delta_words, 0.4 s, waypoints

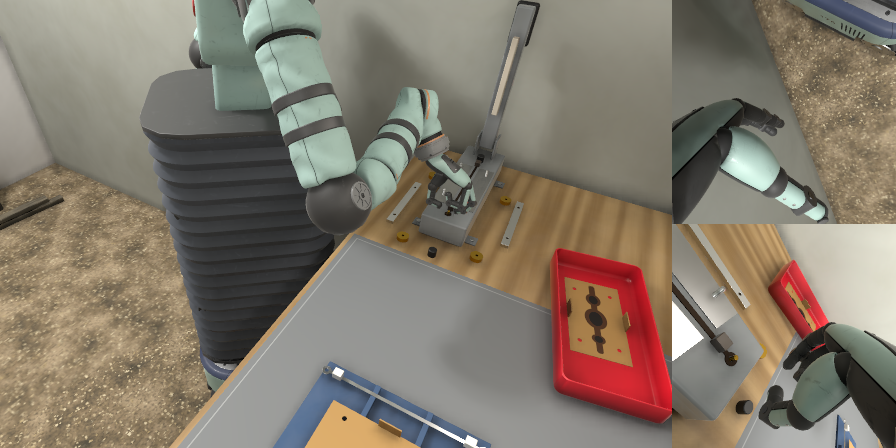R 230 520 670, -9 97 -22, 88 -3 -48, 13, tips 14 22 90, 14 57 91, 5 37 62. L -321 866 1252, -72 67 18, -69 -71 -13, 81, tips 13 10 103, 18 -89 104, 3 -89 105. Base. Camera 1366, 2 64 77, 100 -3 0

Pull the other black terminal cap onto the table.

R right 74 up 2 away 135 tipaway 10 tipright 4 open 2t500499500i500501500m500500500 L right 0 tipaway 0 B500500500
